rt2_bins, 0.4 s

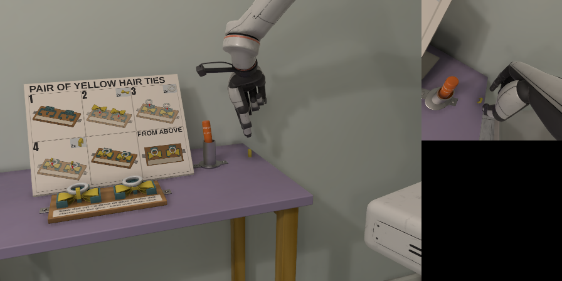R 745 -14 94, -7 -16 -98, 87 -49 2, 27, tips 21 33 176, 21 100 178, 9 62 105, -14 57 94, -30 55 84. Base. Camera -153 652 393, 82 -50 -29, -53 -85 -3

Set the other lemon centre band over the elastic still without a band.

0 129 119 101 125 135 125 205 128 128 128 128 128 128 128 128 128 128 128 128 128 128 128 128 128 128
